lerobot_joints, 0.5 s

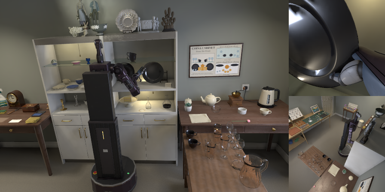R joints 12 26 -8 104 -79 -51 -46, 516 -383 1275, 11 -69 71, 98 -5 -20, 0, tips 14 34 104, 18 46 106, 4 43 105, -10 40 100, -23 40 92. Torso joints 870. Base. Camera -1801 -607 1790, 93 10 -35, 9 -99 -6
{"j1.pos": 11.7, "j2.pos": 26.2, "j3.pos": -8.4, "j4.pos": 104.2, "j5.pos": -79.2, "j6.pos": -50.6, "j7.pos": -46.4, "grip.pos": 0, "thumb_x.pos": 13.7, "thumb_y.pos": 34.3, "thumb_z.pos": 104.2, "index_x.pos": 18.3, "index_y.pos": 46.0, "index_z.pos": 105.9, "middle_x.pos": 3.9, "middle_y.pos": 43.3, "middle_z.pos": 105.5, "ring_x.pos": -9.7, "ring_y.pos": 39.9, "ring_z.pos": 100.0, "little_x.pos": -23.3, "little_y.pos": 39.8, "little_z.pos": 91.9, "t1.pos": 870.2, "forward.pos": 0.0, "left.pos": 0.0, "turn_left.pos": 0.0}

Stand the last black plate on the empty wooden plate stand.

{"j1.pos": 29.4, "j2.pos": 23.4, "j3.pos": -14.0, "j4.pos": 79.1, "j5.pos": -86.4, "j6.pos": -47.1, "j7.pos": -35.5, "grip.pos": 0, "thumb_x.pos": 7.1, "thumb_y.pos": 62.9, "thumb_z.pos": 87.8, "index_x.pos": 15.4, "index_y.pos": 22.9, "index_z.pos": 93.8, "middle_x.pos": 3.7, "middle_y.pos": 39.3, "middle_z.pos": 103.5, "ring_x.pos": -8.9, "ring_y.pos": 36.1, "ring_z.pos": 98.1, "little_x.pos": -23.3, "little_y.pos": 39.7, "little_z.pos": 91.9, "t1.pos": 870.2, "forward.pos": 0.0, "left.pos": 0.3, "turn_left.pos": 0.0}
